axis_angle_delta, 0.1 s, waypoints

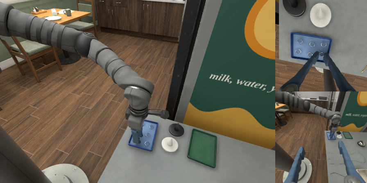R 357 -226 302, 31 82 -49, 95 -25 19, 124. L 604 56 32, 0 0 -100, -26 -97 0, 17. Camera 606 -306 578, -1 77 -64, 100 3 2

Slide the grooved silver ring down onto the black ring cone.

left position: 0.0 0.0 -0.5; rotation: -0.18 -0.97 0.17 0.1
